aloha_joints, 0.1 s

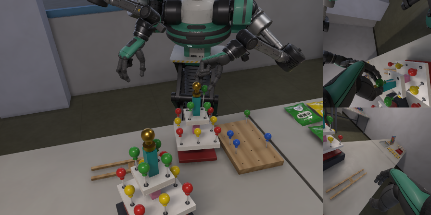R joints 132 44 -118 112 77 -88 111, 507 -188 323, 6 6 -100, 70 -71 0, 45, tips 15 17 125, 23 77 125, 7 77 125, -10 41 66, -22 39 59. L joints 42 45 -31 121 79 -68 -77, 474 71 273, 68 -22 -70, 37 93 7, 18, tips 15 -29 124, 24 -63 125, 6 -61 126, -10 -43 56, -22 -42 51. Torso joints 291. Base. Camera 1322 111 754, -80 -20 -56, -21 98 -6
[0.739, 0.779, -0.538, 2.113, 1.380, -1.191, -1.347, 0.19, 0.015, -0.029, 0.124, 0.024, -0.063, 0.125, 0.006, -0.061, 0.126, -0.010, -0.043, 0.056, -0.022, -0.042, 0.051, 2.298, 0.762, -2.058, 1.957, 1.348, -1.528, 1.939, 0.47, 0.015, 0.017, 0.125, 0.023, 0.077, 0.125, 0.007, 0.077, 0.125, -0.010, 0.041, 0.066, -0.022, 0.039, 0.059, 0.291, 0.000, 0.000, 0.000]

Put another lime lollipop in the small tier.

[0.775, 0.755, -0.551, 2.062, 1.418, -1.235, -1.345, 0.03, 0.015, -0.039, 0.122, 0.023, -0.058, 0.124, 0.006, -0.056, 0.124, -0.010, -0.043, 0.056, -0.021, -0.041, 0.052, 2.298, 0.763, -2.058, 1.958, 1.348, -1.528, 1.939, 0.47, 0.015, 0.017, 0.124, 0.024, 0.076, 0.126, 0.007, 0.077, 0.125, -0.010, 0.041, 0.065, -0.021, 0.039, 0.059, 0.291, 0.000, 0.000, 0.000]
